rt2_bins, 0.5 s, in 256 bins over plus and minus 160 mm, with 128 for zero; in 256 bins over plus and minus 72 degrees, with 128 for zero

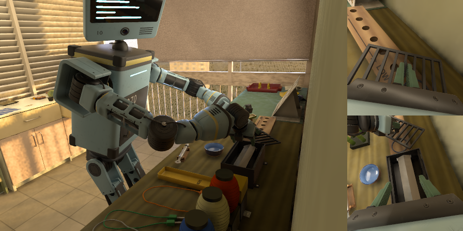R 587 41 150, 13 57 -81, 97 -23 -1, 73. L 656 326 85, 66 37 -65, 49 -87 0, 8. Base. Camera 591 -940 609, -30 90 -32, 95 30 -6

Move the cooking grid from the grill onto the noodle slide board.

0 128 128 122 128 128 128 86 128 128 128 128 128 128 255 128 128 128
